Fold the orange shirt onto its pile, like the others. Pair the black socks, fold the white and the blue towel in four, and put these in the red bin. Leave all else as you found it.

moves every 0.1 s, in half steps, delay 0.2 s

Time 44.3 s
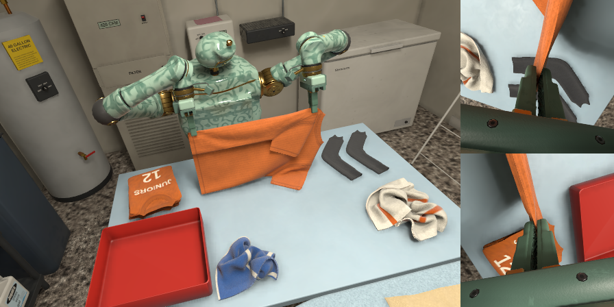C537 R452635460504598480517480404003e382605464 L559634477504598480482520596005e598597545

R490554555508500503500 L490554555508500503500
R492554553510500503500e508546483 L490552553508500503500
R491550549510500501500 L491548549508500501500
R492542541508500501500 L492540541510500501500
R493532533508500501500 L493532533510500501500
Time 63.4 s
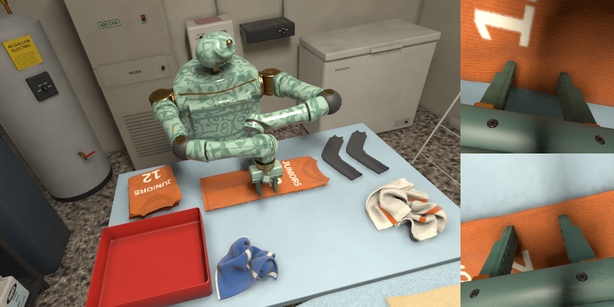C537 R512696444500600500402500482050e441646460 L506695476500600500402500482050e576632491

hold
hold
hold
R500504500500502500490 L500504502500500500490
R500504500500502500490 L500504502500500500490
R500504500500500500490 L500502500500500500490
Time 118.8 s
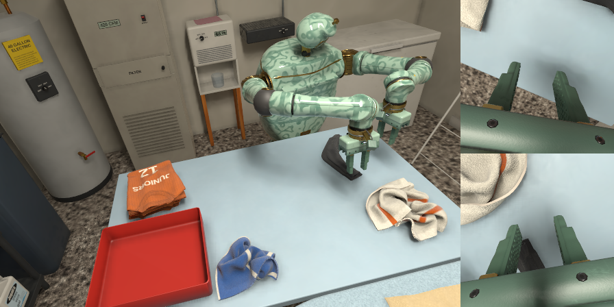C537 R585666428502599489403500476040e519612466 L626666463499600501459499591040e667625520

R504496459492504499500 L522498437498520498500
R504496465492504499500 L519496448498520498500
R503496474492506497500 L514496458498520500500
R501496486494504499500 L506498477498514500500
L501498492
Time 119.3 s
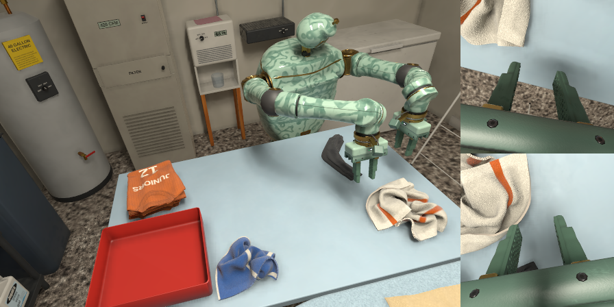C537 R587666417503598481402500481040e524613467 L632666447499600501478499598040e655627513

hold
R500498502
hold
hold
hold
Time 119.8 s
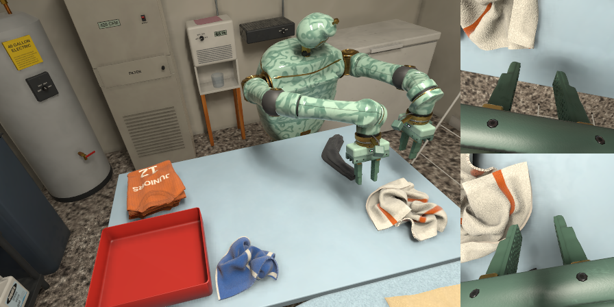C537 R587665415503598479402500482040e524613467 L633666445499600500482500598040e654627513

L498496502
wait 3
R500506500 L500506500
R500520498e497518492 L500520498e505524493
R502534498e495528486 L500534498e515538490
R500534500e490530485 L500536500e521536492
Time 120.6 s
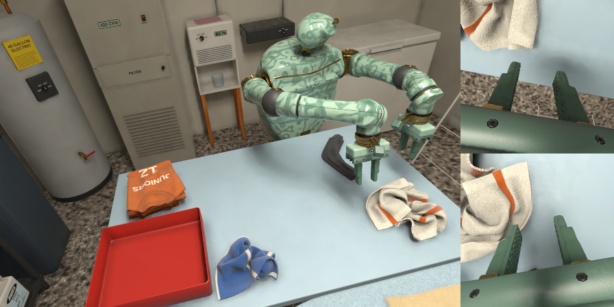C537 R587666415504598479402500482040e524615466 L633666445499600500482500598040e654628512

R500514502e491514491 L500516502e518514496
R499496506 L497498506
L499492506
hold
hold
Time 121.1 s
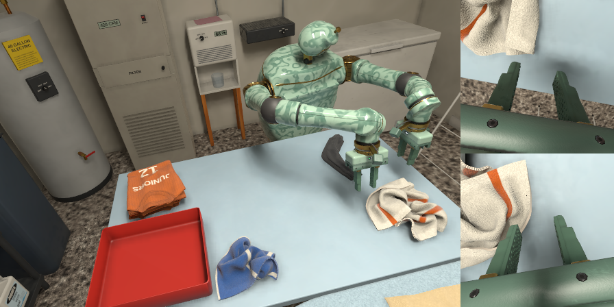C537 R587671415504598479402500482040e523618464 L633671445499600500482500598040e658633511

hold
R502504496500488498500
R505508489498474498500
R506514481498468498500
R510516479498468498500
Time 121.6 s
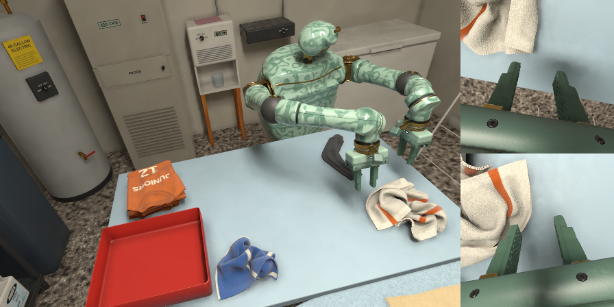C537 R588672415505598480403500476040e522620464 L633671445499600500482500598040e658633511

R512520477498468498500
R511520475498468500500
R511522475498468500500
R511522475498468498500
R511524475498468498500
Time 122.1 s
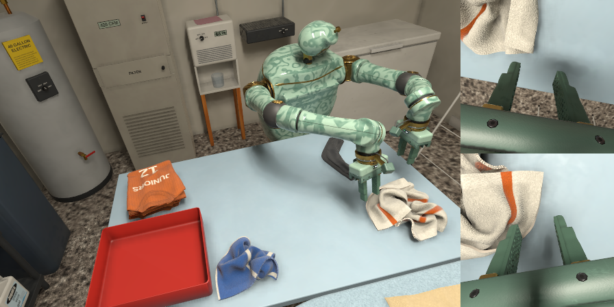C537 R590677408512597481414501449040e527625463 L633671445499600500482500598040e658633511

R511522473496468498500
R512520477496468498500
R508516479498468498500
R508514483498468498500
R507510487498470498500
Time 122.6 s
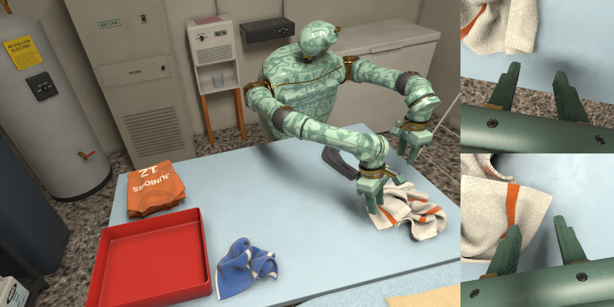C537 R593684402519597484433501426040e535631464 L633671445499600500482500598040e658633511

R503506494498482500500
hold
R500498500
R500498500
hold
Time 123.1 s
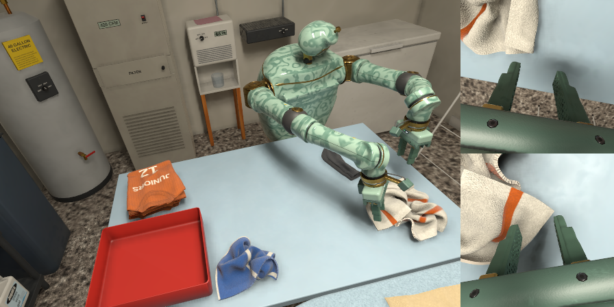C537 R594686399522597486446500416040e542634467 L633671445499600500482500598040e658633511

hold
R500502502
R502508500
R504510500
R504510500
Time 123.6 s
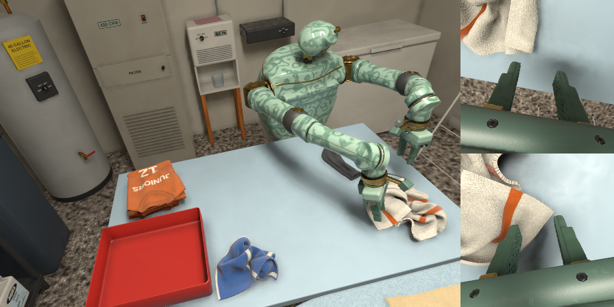C537 R595686399522597486446500416040e543634467 L633671445499600500482500598040e658633511

R504508500
R502510500
R504510502e523512512
R502508502e523510512
R502506502e511506507
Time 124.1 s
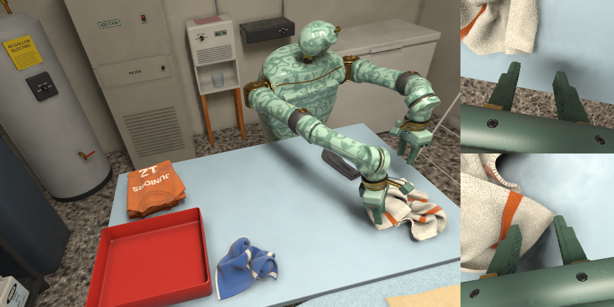C537 R596689399522597486446500416040e548637469 L633671445499600500482500598040e658633511

R500502502e500502500
R500502502
hold
hold
hold
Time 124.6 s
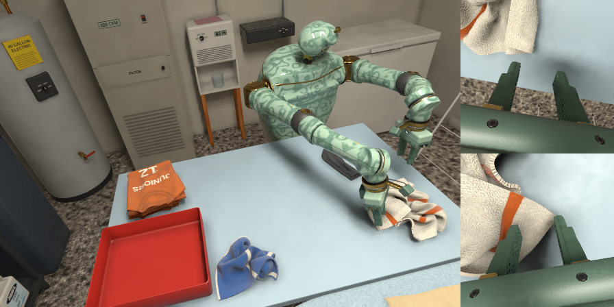C537 R596691399522597486446500416040e550638470 L633671445499600500482500598040e658633511

hold
R500500502
R500504502
R500504502500498498500
R500504502
R500504502
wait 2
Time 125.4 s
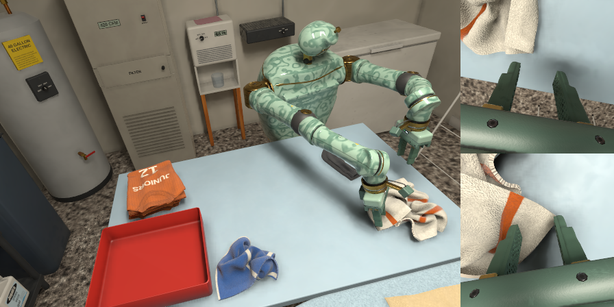C537 R596692399522597487446501416040e551639471 L633671445499600500482500598040e658633511

hold
hold
R500500502
R500502502
R500504502
R500504500
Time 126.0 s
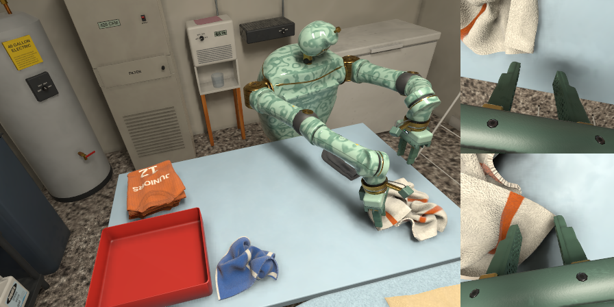C537 R597693399523596486446501416040e552640471 L633671445499600500482500598040e658633511

hold
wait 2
R500498502
R500500502
R500502502
R500504502
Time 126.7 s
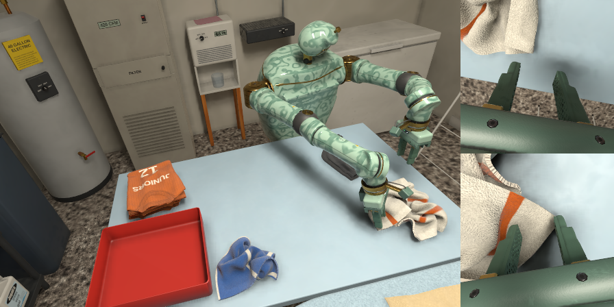C537 R597693399523596486446501416040e551640471 L633671445499600500482500598040e658633511

R500504502
R500502502
hold
hold
R500500498e466494483
R502500496496502496500e434486467
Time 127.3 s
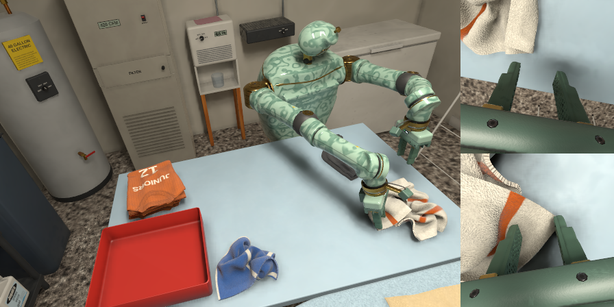C537 R597694399523596486446501416040e551640471 L633671445499600500482500598040e658633511

R500500496493502493500e420486464
R504496498493500489500
R504500498493500489500
R506500497493500489500 L500500500
R504498500495500490500
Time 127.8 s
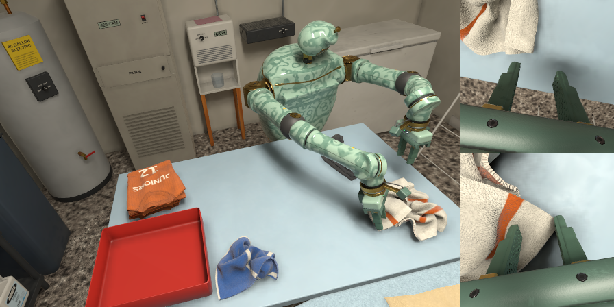C537 R598695398527595482446500416040e536639464 L633671445499600500482500598040e658633511

R500498500497500494500
R500498500
hold
R500498502
hold
